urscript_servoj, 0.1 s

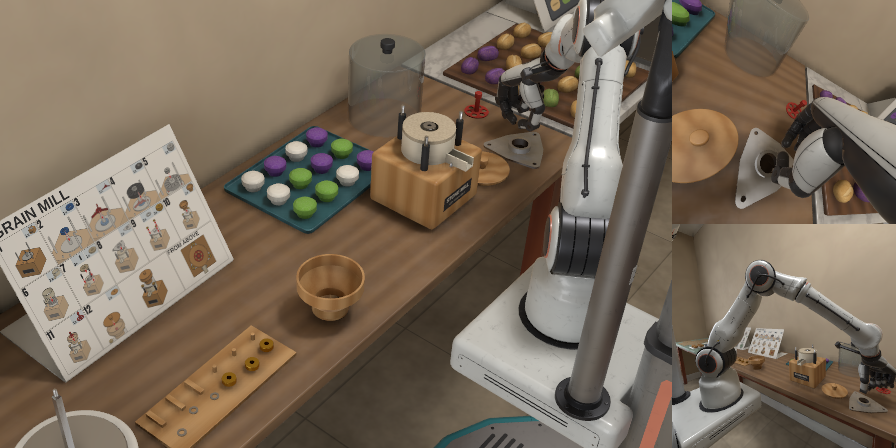R joints 57 30 96 24 40 -74, 469 -490 50, -11 3 -99, 94 -31 -12, 0, tips 25 50 153, 26 81 155, 9 61 103, -14 57 91, -30 56 83. Torso joints 456. Base. Camera -419 1211 1275, 50 -59 -63, -76 -65 1
servoj([1.0010, 0.5192, 1.6756, 0.4103, 0.6986, -1.2973])
rq_move(254)
set_thumb([0.025, 0.050, 0.153])
set_index([0.026, 0.081, 0.155])
set_middle([0.009, 0.061, 0.103])
set_ring([-0.014, 0.057, 0.091])
set_little([-0.030, 0.056, 0.083])
set_torso([0.456])
set_base([0.000, 0.000, 0.0000])

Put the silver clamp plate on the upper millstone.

servoj([1.0007, 0.5187, 1.6765, 0.4112, 0.6974, -1.2970])
rq_move(247)
set_thumb([0.024, 0.048, 0.155])
set_index([0.026, 0.086, 0.156])
set_middle([0.009, 0.062, 0.106])
set_ring([-0.014, 0.058, 0.094])
set_little([-0.029, 0.055, 0.085])
set_base([0.000, 0.000, -0.0002])
